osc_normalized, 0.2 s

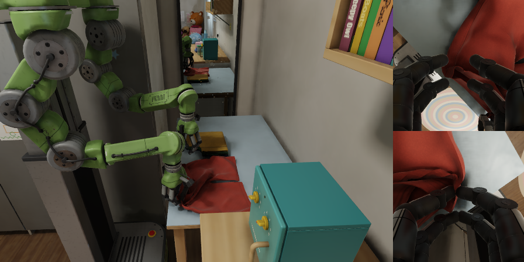R 333 -143 789, 0 0 -100, -65 -76 0, 0, tips 19 -9 145, 18 5 143, -18 5 143, -18 -5 143. L 387 80 874, 0 0 -100, 79 -61 0, 26, tips 19 21 147, 18 -21 146, -18 -20 147, -18 20 146. Base. Camera 401 -803 1444, 2 88 -48, 100 -4 -2

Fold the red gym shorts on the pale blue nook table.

[0.000, 0.000, 0.000, 0.000, 0.000, 0.000, 1.00, 0.000, 0.000, 0.000, 0.000, 0.000, 0.000, 0.000, 0.000, 0.000, 0.000, 0.000, 0.000, -0.017, 0.007, -0.012, -0.002, 0.002, 0.230, 0.59, 0.000, 0.000, 0.000, 0.000, 0.000, 0.000, 0.000, 0.000, 0.000, 0.000, 0.000, 0.000, 0.000, 0.000, 0.000]
